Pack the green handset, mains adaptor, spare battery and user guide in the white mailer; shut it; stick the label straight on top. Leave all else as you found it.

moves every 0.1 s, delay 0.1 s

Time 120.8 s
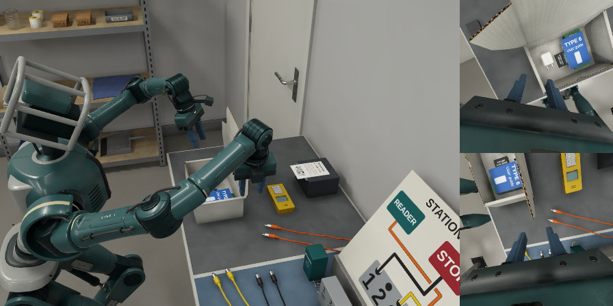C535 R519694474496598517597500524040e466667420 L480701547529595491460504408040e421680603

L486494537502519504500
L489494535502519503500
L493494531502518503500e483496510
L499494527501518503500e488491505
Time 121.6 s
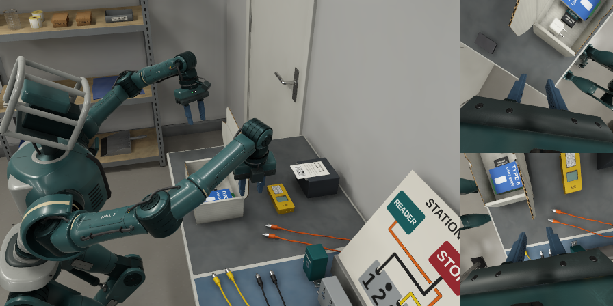C535 R519694474496598517597500524040e466667420 L477696572514598483417502444040e410678611

L536496499502518502500e530487472
L538496495502517503500e532485465
L535497495501515502500e529486464
L523498497501510500500
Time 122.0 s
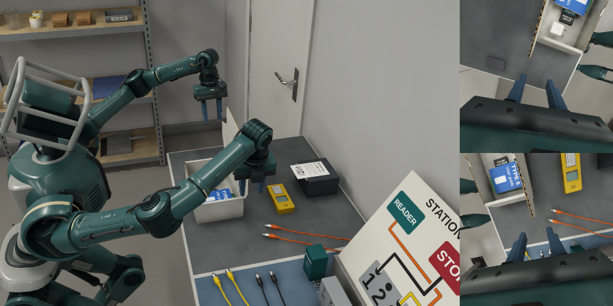C535 R519694474496598517597500524040e466667420 L492694572505598483405500468040e421671600

L511499499501505500500
L504500499
hold
hold
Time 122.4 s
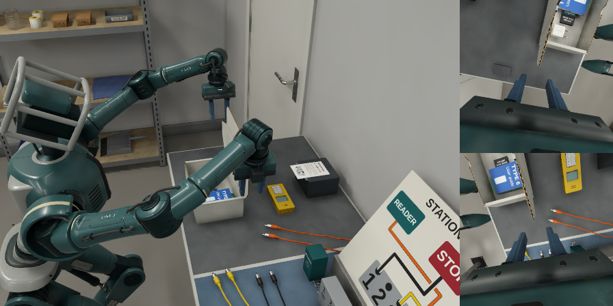C535 R519694474496598517597500524040e466667421 L497694571504598483403499475040e427669592

hold
R498500512 L504500488
R495500524 L508500476500499500500
R495500527 L509500474
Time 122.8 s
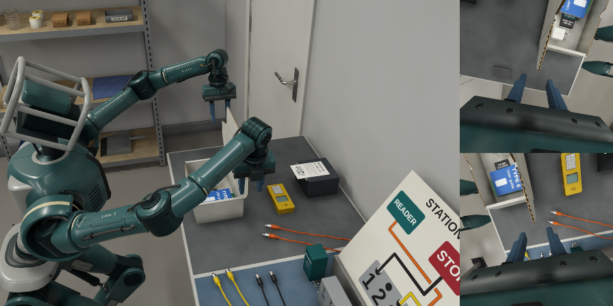C535 R518694477496598517597500524040e466667422 L498694568504598483403500475040e427669591

R495500522 L507500478
R495500520 L505500480
R495500519 L505500481
R497500512 L503500488
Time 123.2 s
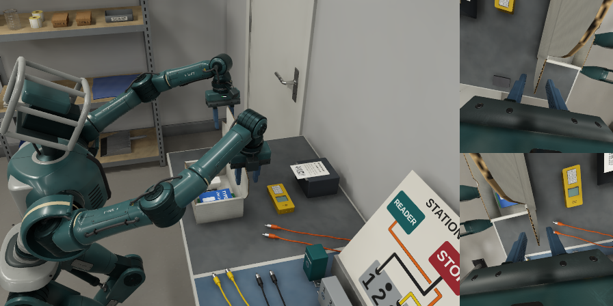C535 R516694487496599517597500524040e467666428 L501694558504599483403499474040e431669585

hold
hold
R501500500500500500460 L500500500500500499460
hold
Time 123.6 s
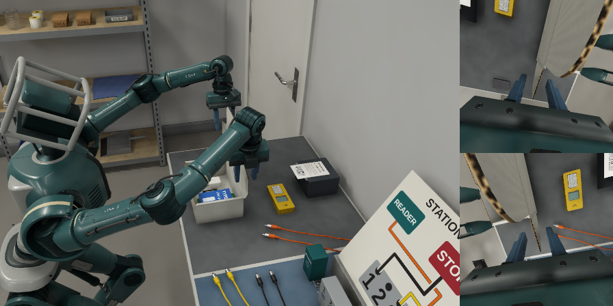C535 R516694489496598517597500524040e467666430 L501694556504598483403500474040e432668583

R500500500 L500500501500500500500
hold
L500500500
hold
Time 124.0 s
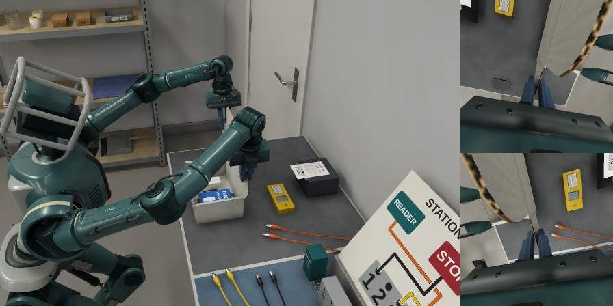C535 R516694489496599517597500524005e467666430 L502694556504598483403500474006e432668584

hold
hold
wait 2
R497500500500508499500 L497500499500492500500
R494500499501516499500 L494500498500484499500
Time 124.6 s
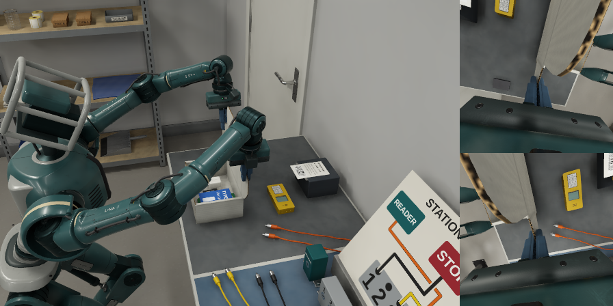C535 R516694489496599517598500522002e467666430 L501694556505598483404500473002e432668584

R492500500501519499500 L493500497500481498500
R492500500501519499500 L493501496500481499500
R492500500501518498500 L493501496500482498500
R492500501501518498500 L493501495500482498500
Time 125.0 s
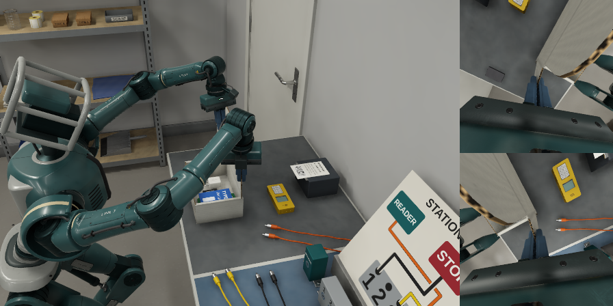C535 R513694488502598518600498497002e466665424 L499694555511598485413502450002e428668589

R492500502501519498500e494493489 L493501495500481498500
R492500502502519498500e494492490 L493501494500481498500
R492500502502519498500 L494502493500482498500
R492500503502518498500 L494502493500482498500
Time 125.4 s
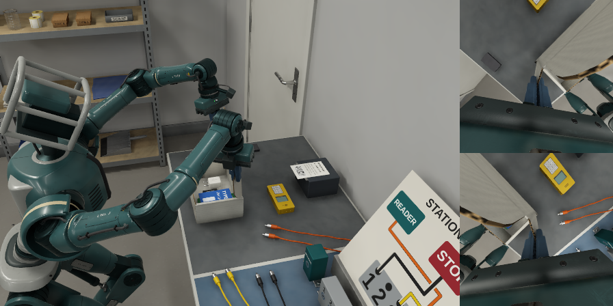C535 R509695489512598518594495466002e464663418 L495694553519598490433505426002e425667593

R492501504502518498500 L494502493499482497500
R492501504502518498500 L495502493499482497500
R492500505502518499500 L495502492499482498500e495493500
R493500505502518499500 L496502492499482498500
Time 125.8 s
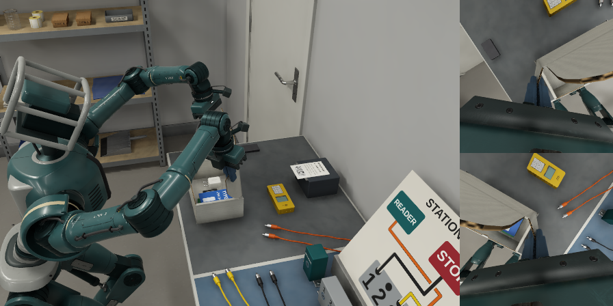C535 R505695490520597517581493441002e462661415 L493695550525597495457506410002e422666595

R493501506503518498500 L496503491499482497500
R492501506503518498500 L496503491499483496500
R493501506503517498500 L496503491499483496500
R493501506503517498500 L497503491498483496500
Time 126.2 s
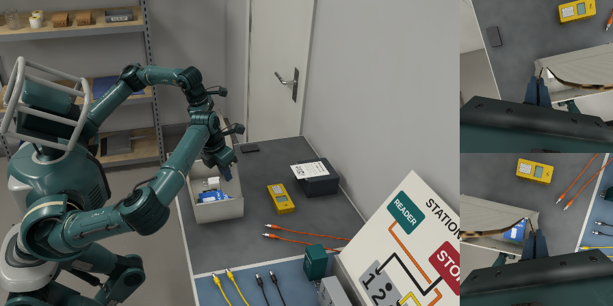C535 R502696491528595514561494421002e460659414 L491695548531595501484506401002e420663595

R492501507504517497500e495490503 L497504490498483495500
R492502507504517496500 L496504490498484494500
R492502507505516496500 L496505490498484493500
R492503507505515494500 L496506490499485492500
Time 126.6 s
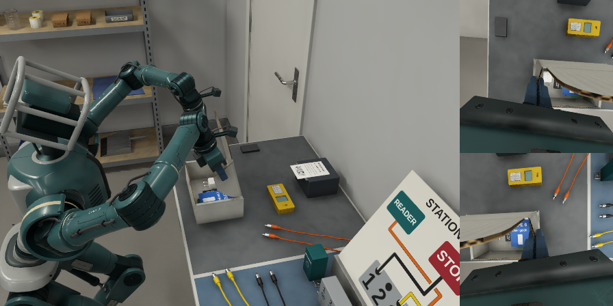C535 R500697493537592511536497407002e458655415 L489696545537593507512502401002e419661595

R490504506506514492500 L494507490499487490500
R489506506507511490500 L493509490500489487500
R488508505506507487500 L491512491501492485500
R487510503506504485500 L491514492502496484500
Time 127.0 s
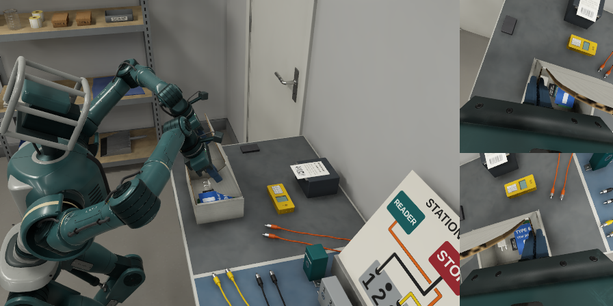C535 R496700494552585511516503401002e456653414 L486699542551585515533496406003e417659596

R488511503505502484500 L490515493504499484500
R489512502504500483500 L491516493505499483500e499497499
R489513502503499483500 L492517494506500483500
R490512502503498484513e500496509 L493516494506501485500
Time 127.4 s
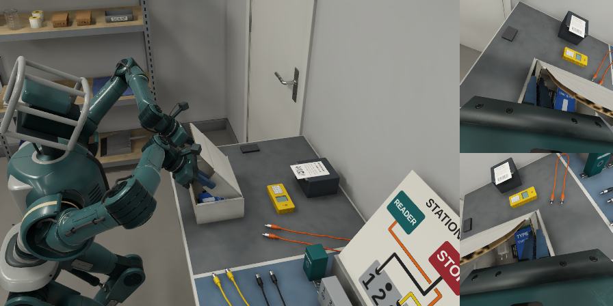C535 R491706493573567514512508401002e454651412 L482705540572567521536490407003e415659598

R493507504502498490500 L495511496505501492500
R496501504 L498506496503501499500
L501503499
hold
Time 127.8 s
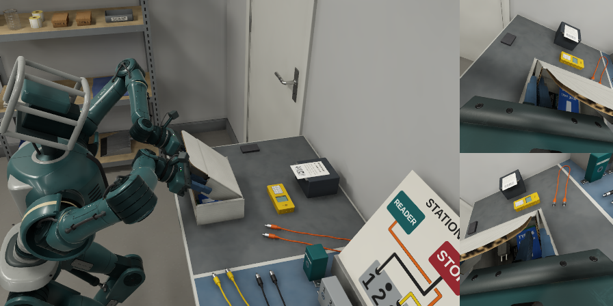C535 R489708494580557517514509401016e454650414 L480708539579557523534490406003e416659597

hold
R488491498
R477483495501499501524
R479484493505498506500
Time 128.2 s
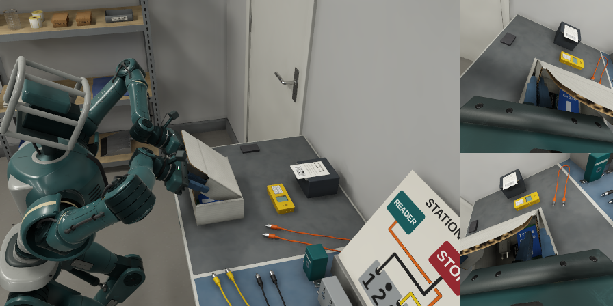C535 R486706493580558517515509402016e453650414 L480708539579557522534490406003e416659597

R489490492510498511500
R497495490512498514500
R500498491512497515500
R500499492512497515500
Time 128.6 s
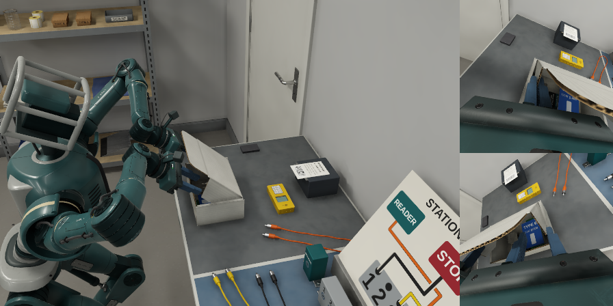C535 R481702489569567529515526405040e449653401 L480708539579557522533490406002e416660597

R500499492512498514500e491520471
R501498493512498514500
R501497493512498514500
R500497492513498515500
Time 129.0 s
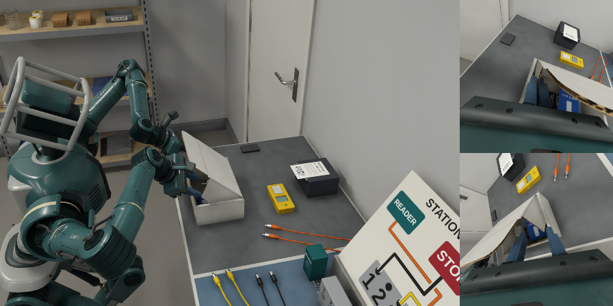C535 R481701486552573544510546412040e446662388 L480708539579557522533490406002e416660597

R500498492513497515500
R501497492512497514500
R500497492512498514500
R500496492512498514500
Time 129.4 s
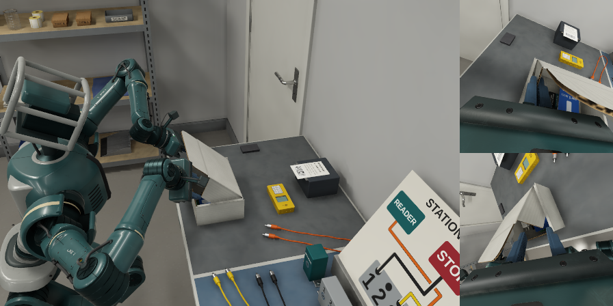C535 R481699483534573559501563422040e443672379 L480708539579557522533490406002e416660597

R500496492512498514500
R500496494512497514500
R501496496513497514500
R501495499513498514500
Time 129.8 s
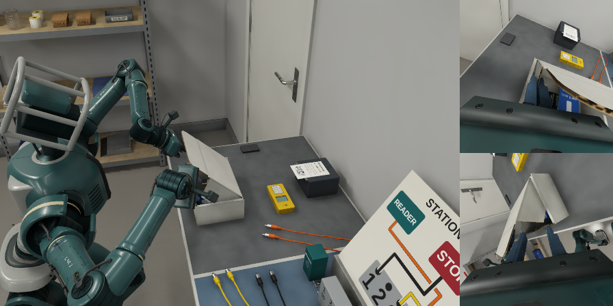C535 R481697480516566573489575435040e440680374 L480708539579557522533490406002e416660597

R501494502512498515500
R501494504512498515500
R501494504512498514500
R502493503512497514500
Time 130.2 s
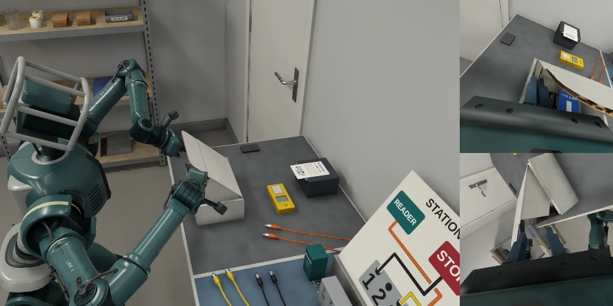C535 R481695481500553585473582449040e440684373 L480708539579557522533490406002e416660597

R502493503512497514500
R502494504513498514500
R502493503513498514500
R502493503512498514500e504506502
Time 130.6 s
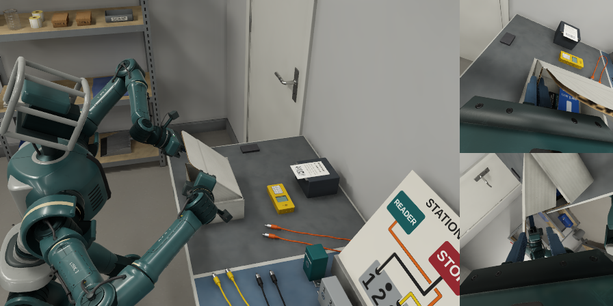C535 R482691482487534593456582463040e442688374 L480708539579557522533490406002e416660597

R502493503512498514500e503503502
R502493503512498514500e504507502
R503492504512498514500e505508503
R500493510511498513500e508506506
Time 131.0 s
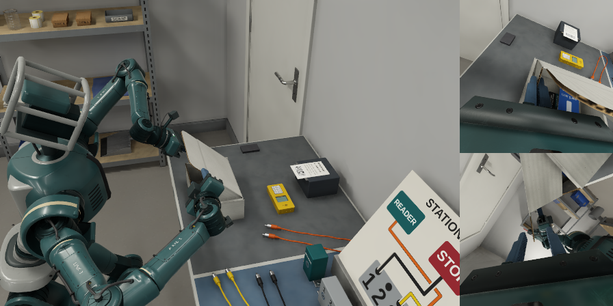C535 R483688484479514597440576476040e444691375 L480708539579557522533490406002e416660597

R498495518509498510500
R496497525505499505500
R495499527502500502500
R496500517
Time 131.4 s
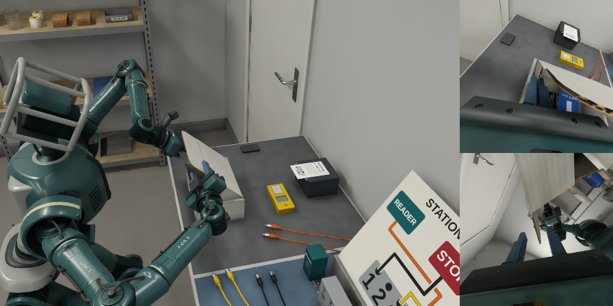C535 R481686492476500597431571483040e448693378 L480708539579557522533490406002e416660597

R498501506
hold
R500500500500500500460 L501502501501499501514
hold
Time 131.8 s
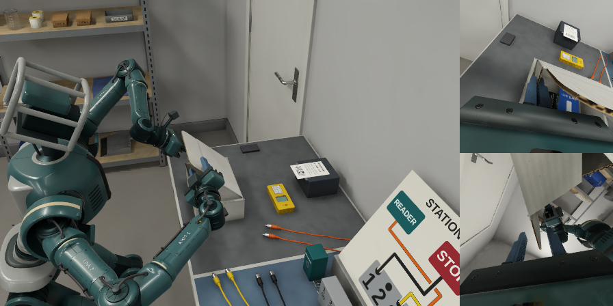C535 R480686495476500597431571483040e450693380 L480708539579557522533490406002e416660597

hold
hold
hold
hold
